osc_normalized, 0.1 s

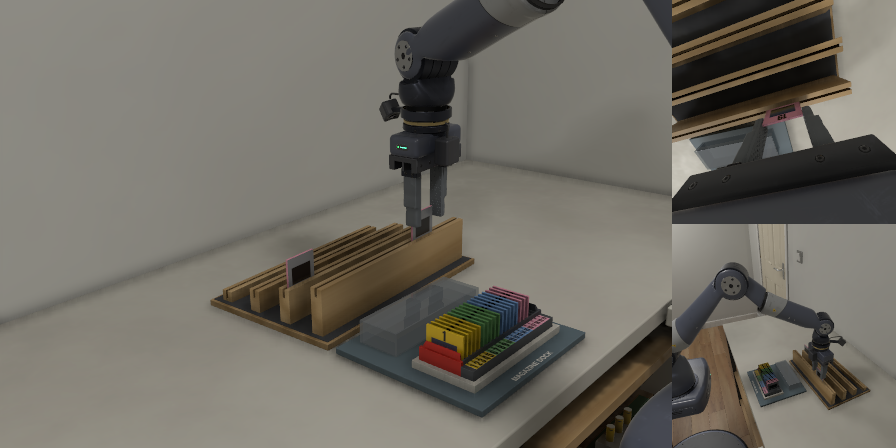R 628 -90 111, 0 0 -100, 20 -98 0, 49. Base. Camera -107 641 458, 75 -58 -33, -62 -78 -3

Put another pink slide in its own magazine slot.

[-0.002, 0.001, 0.057, 0.000, 0.000, 0.000, 0.19, 0.000, 0.000, 0.000]
